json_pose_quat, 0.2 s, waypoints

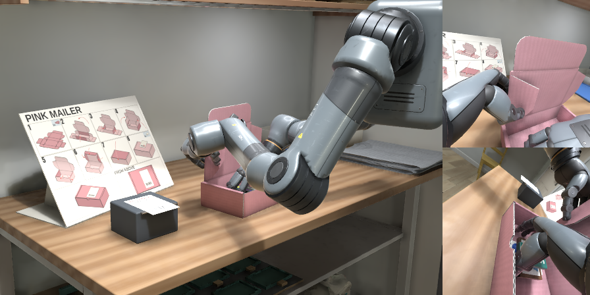R 440 -45 815, 3 4 -100, 53 85 5, 96, tips 17 -14 120, 29 106 123, 6 108 125, -18 107 121. L 551 -2 930, -2 -73 -68, -95 23 -21, 15, tips 15 -25 123, 24 -57 124, 6 -58 124, -13 -54 121. Base. Camera -160 1202 1292, 48 -85 -23, -87 -49 1
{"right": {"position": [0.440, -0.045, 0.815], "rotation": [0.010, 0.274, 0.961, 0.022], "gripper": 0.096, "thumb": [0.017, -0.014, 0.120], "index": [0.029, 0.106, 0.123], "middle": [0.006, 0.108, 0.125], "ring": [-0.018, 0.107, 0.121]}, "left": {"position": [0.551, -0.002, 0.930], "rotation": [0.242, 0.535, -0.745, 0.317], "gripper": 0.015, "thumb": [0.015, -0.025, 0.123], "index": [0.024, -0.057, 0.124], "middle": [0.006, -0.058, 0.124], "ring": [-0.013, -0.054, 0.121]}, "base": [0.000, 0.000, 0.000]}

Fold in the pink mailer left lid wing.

{"right": {"position": [0.438, -0.048, 0.804], "rotation": [0.002, 0.276, 0.961, 0.009], "thumb": [0.018, -0.017, 0.119], "index": [0.029, 0.107, 0.124], "ring": [-0.017, 0.107, 0.121]}, "left": {"position": [0.552, -0.005, 0.929], "rotation": [0.238, 0.545, -0.738, 0.320], "gripper": 0.000, "thumb": [0.017, -0.032, 0.122], "index": [0.023, -0.051, 0.123], "middle": [0.006, -0.054, 0.124], "ring": [-0.013, -0.050, 0.121]}}
